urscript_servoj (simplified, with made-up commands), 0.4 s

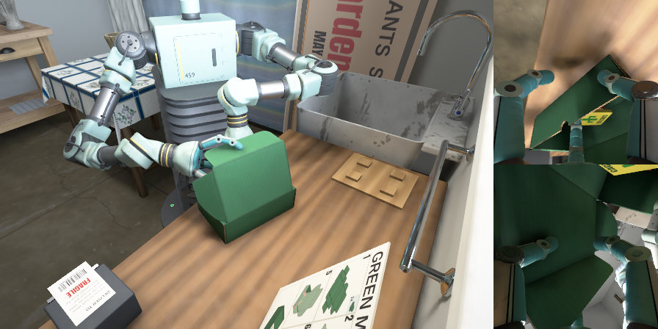R joints 39 37 -39 106 -102 39 60, 567 -43 937, 45 88 -13, -86 47 20, 65, tips 0 -36 147, 31 18 147, -44 25 147. L joints 83 18 -92 114 -148 109 147, 455 21 820, 26 0 -97, 7 100 1, 69, tips 0 42 147, 36 -21 147, -40 -22 147. Torso joints 281. Base. Camera 1100 -219 1362, -74 29 -60, 37 93 0
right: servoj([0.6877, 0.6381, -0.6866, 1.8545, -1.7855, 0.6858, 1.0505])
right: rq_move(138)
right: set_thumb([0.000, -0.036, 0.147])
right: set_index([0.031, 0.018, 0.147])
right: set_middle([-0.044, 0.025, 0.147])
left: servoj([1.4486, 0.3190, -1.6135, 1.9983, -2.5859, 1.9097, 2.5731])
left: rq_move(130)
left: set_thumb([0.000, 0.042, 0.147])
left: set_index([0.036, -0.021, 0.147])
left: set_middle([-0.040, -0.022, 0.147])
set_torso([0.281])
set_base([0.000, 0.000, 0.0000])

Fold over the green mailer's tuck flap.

right: servoj([0.6878, 0.6341, -0.6980, 1.8389, -1.7881, 0.6899, 1.0381])
right: rq_move(197)
right: set_thumb([0.000, -0.036, 0.146])
right: set_index([0.032, 0.018, 0.147])
right: set_middle([-0.031, 0.018, 0.147])
left: servoj([1.4489, 0.3184, -1.6137, 1.9996, -2.5850, 1.9105, 2.5728])
left: rq_move(158)
left: set_middle([-0.032, -0.020, 0.146])
set_base([0.000, 0.000, 0.0004])
